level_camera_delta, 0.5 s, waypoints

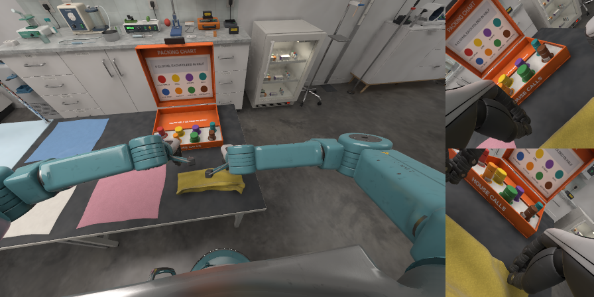R 17 499 306, 0 100 0, -14 0 99, 0, tips 16 38 124, 21 51 125, 4 51 126. L -162 460 300, 0 100 0, 14 0 -99, 0, tips 15 -40 125, 21 -51 126, 4 -51 126. Base. Head -8 52. Camera 524, 0 79 62, 100 0 0

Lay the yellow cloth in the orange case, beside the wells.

R500506500500500500501t501517495i499490497m500494498 L499501503500500500500t501490496i500507497m500504498
